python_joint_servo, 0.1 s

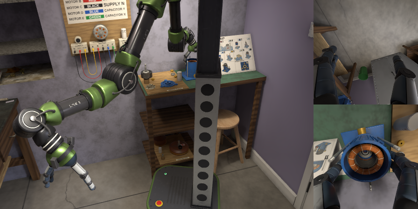R joints 93 5 88 -36 -77 -110, -2 -661 122, 3 -1 -100, 94 35 2, 97, tips 0 -57 145, 12 57 147, -12 57 146. L joints 60 33 62 -37 -112 -69, 298 722 210, 0 0 -100, -100 0 0, 126, tips 0 75 145, 12 -74 147, -12 -74 147. Torso joints 817. Base. Camera -110 1235 806, 19 -85 -49, -98 -19 -5
right.servo_j([1.625, 0.084, 1.534, -0.624, -1.344, -1.912])
right.gripper.move(0.097)
right.move_thumb(0.000, -0.057, 0.145)
right.move_index(0.012, 0.057, 0.147)
right.move_middle(-0.012, 0.057, 0.146)
left.servo_j([1.051, 0.571, 1.075, -0.647, -1.958, -1.206])
left.gripper.move(0.126)
left.move_thumb(0.000, 0.075, 0.145)
left.move_index(0.012, -0.074, 0.147)
left.move_middle(-0.012, -0.074, 0.147)
torso.move(0.817)
base.move(0.000, 0.000, 0.000)

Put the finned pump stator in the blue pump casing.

right.servo_j([1.626, 0.085, 1.528, -0.622, -1.341, -1.912])
right.gripper.move(0.083)
right.move_thumb(0.000, -0.047, 0.146)
right.move_index(0.012, 0.049, 0.148)
right.move_middle(-0.012, 0.050, 0.147)
left.servo_j([1.051, 0.572, 1.072, -0.646, -1.957, -1.205])
